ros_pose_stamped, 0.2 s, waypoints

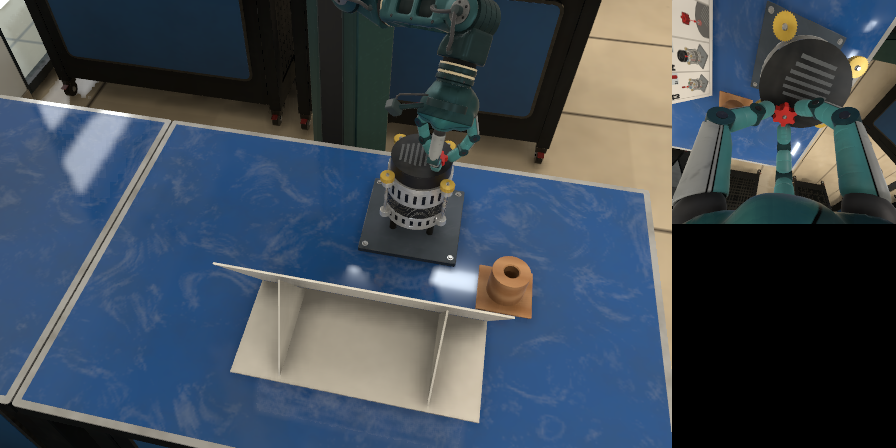R 54 557 212, 0 -1 -100, -83 -57 1, 27, tips 0 -22 151, 20 12 152, -18 10 151. Base. Camera 614 1116 981, -33 -53 -78, -84 54 -1
pose: {position: {x: 0.0542, y: 0.5574, z: 0.2117}, orientation: {x: 0.885, y: -0.466, z: 0.001, w: 0.004}}
gripper: {position: 0.0272}
thumb: {thumb_x: 0.0000, thumb_y: -0.0216, thumb_z: 0.1513}
index: {index_x: 0.0203, index_y: 0.0117, index_z: 0.1516}
middle: {middle_x: -0.0179, middle_y: 0.0103, middle_z: 0.1515}
base: {forward: 0.0000, left: 0.0000, turn_left: 0.000}

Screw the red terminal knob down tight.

pose: {position: {x: 0.0552, y: 0.5567, z: 0.2115}, orientation: {x: 0.972, y: -0.234, z: 0.000, w: 0.000}}
gripper: {position: 0.0267}
thumb: {thumb_x: 0.0000, thumb_y: -0.0216, thumb_z: 0.1523}
index: {index_x: 0.0193, index_y: 0.0107, index_z: 0.1516}
middle: {middle_x: -0.0169, middle_y: 0.0093, middle_z: 0.1515}
